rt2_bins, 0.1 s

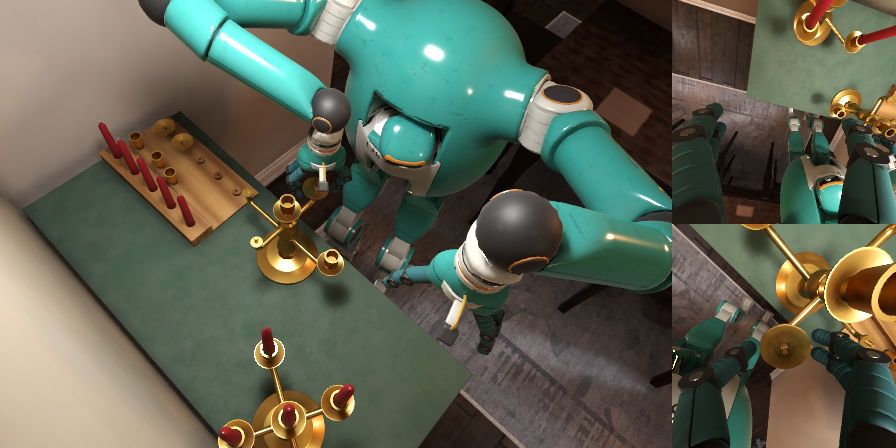R 295 -99 222, 1 -3 -100, 60 -80 3, 61, tips 0 -40 145, 12 38 146, -12 38 146. L 489 208 442, 0 0 -100, 0 -100 0, 126, tips 0 75 145, 12 -74 147, -12 -74 147. Base. Camera 746 138 1014, -44 -17 -88, -52 85 10

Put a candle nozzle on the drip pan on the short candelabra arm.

0 128 128 136 128 128 124 130 128 128 128 128 128 128 128 128 128 128 128 128 128 128 128 0 128 128 128 128 128 128 128 128 128 128 128 128
